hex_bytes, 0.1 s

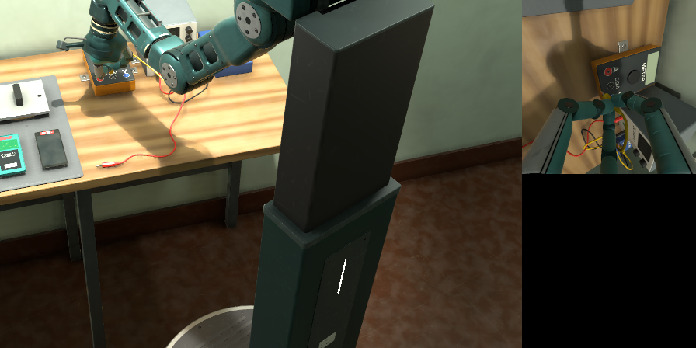R -264 1217 1580, 2 90 45, 35 -42 84, 0, tips 0 -1 143, 10 6 149, -10 6 149. Base. Camera 1311, 5 70 71, 100 -8 0

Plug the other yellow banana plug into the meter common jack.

82184A82F6DA7E373CEA6800800800800800800800800800800800800
